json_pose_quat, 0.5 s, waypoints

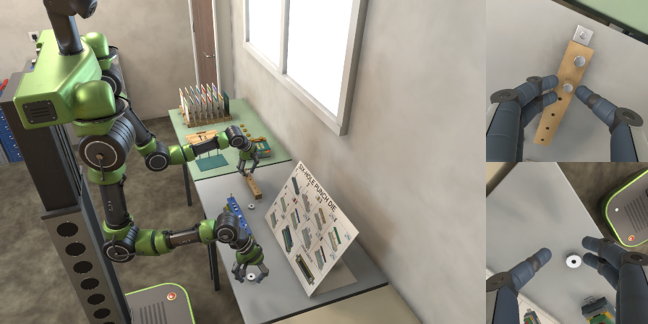R 422 -357 892, 0 0 -100, -85 52 0, 38, tips 0 -28 145, 12 27 146, -12 27 146. L 622 235 877, -1 0 -100, 96 27 0, 21, tips 0 19 145, 12 -19 146, -12 -19 147. Base. Camera 167 -1119 1935, 25 78 -57, 95 -32 -2
{"right": {"position": [0.422, -0.357, 0.892], "rotation": [0.001, 0.488, -0.873, 0.001], "gripper": 0.038, "thumb": [0.000, -0.028, 0.145], "index": [0.012, 0.027, 0.146], "middle": [-0.012, 0.027, 0.146]}, "left": {"position": [0.622, 0.235, 0.877], "rotation": [0.002, -0.606, -0.795, 0.001], "gripper": 0.021, "thumb": [0.000, 0.019, 0.145], "index": [0.012, -0.019, 0.146], "middle": [-0.012, -0.019, 0.147]}, "base": [0.000, 0.000, 0.000]}

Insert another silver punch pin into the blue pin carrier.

{"right": {"position": [0.422, -0.357, 0.891]}, "left": {"rotation": [0.003, -0.602, -0.799, 0.002], "gripper": 0.016, "thumb": [0.000, 0.016, 0.146], "index": [0.012, -0.012, 0.144], "middle": [-0.012, -0.023, 0.146]}, "base": [0.001, 0.000, 0.000]}
